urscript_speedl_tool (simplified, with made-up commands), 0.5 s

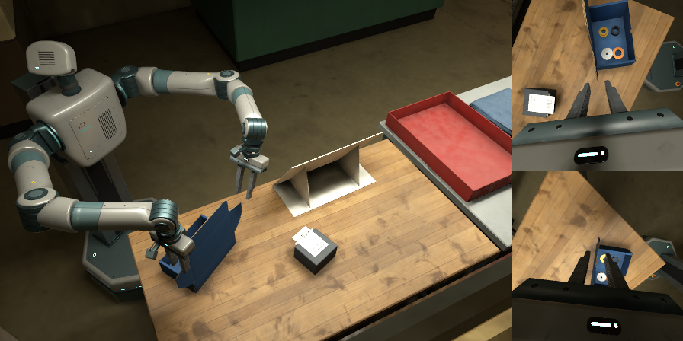R -265 1103 609, 0 100 0, -84 0 54, 36. L -74 1113 901, -18 94 -29, -84 0 54, 36. Base. Camera 1348, -2 74 67, 100 3 0

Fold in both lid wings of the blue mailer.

right: speedl(in_tool([0.002, 0.002, 0.061, 0.01, -0.01, 0.00]), a=5)
right: rq_move(255)
left: speedl(in_tool([0.001, 0.002, 0.064, 0.01, -0.01, 0.00]), a=5)
left: rq_move(255)
set_base([0.000, 0.000, 0.000])
